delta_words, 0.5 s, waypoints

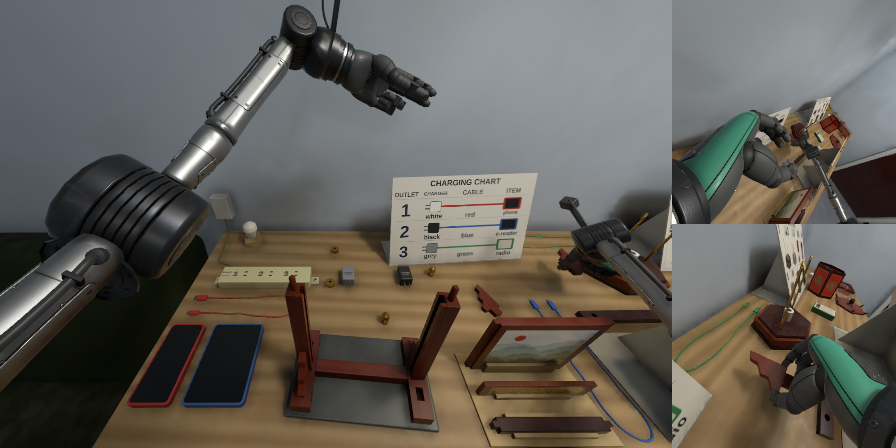R 630 461 448, 7 93 35, 100 -8 2, 25, tips 15 18 124, 15 73 125, 6 44 64, -10 41 58, -21 40 53. L 148 62 456, 80 35 -49, -45 -19 -87, 33, tips 15 -23 124, 24 -71 125, 6 -71 126, -10 -40 66, -22 -40 59. Base. Head 0 30. Camera 1333, 0 59 81, 100 0 0

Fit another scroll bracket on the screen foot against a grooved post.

R left 93 up 89 near 11 tipaway 11 ccw 6 tipright 10 close 15t501516497i502484497m500501498r499502498l500502498 L up 1 tipaway 0 open 1t500501500i500500500m500499499r500500499l500500500 B500500500
